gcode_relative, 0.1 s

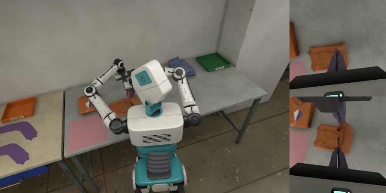R 401 158 974, 24 20 -95, 30 -95 -12, 4. L 527 200 971, 13 -9 -99, 28 -95 12, 4. Base. Camera -683 34 1936, 74 1 -67, -5 -100 -8

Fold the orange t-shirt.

T1 G91 G1 X2.4 Y-6.1 Z0.0 A-0.1 B0.3 C-0.9 S2.9
T2 G91 G1 X2.7 Y-7.8 Z0.0 A-0.1 B-0.2 C-0.9 S2.7
M100 (base) 0.0 0.0 0.9
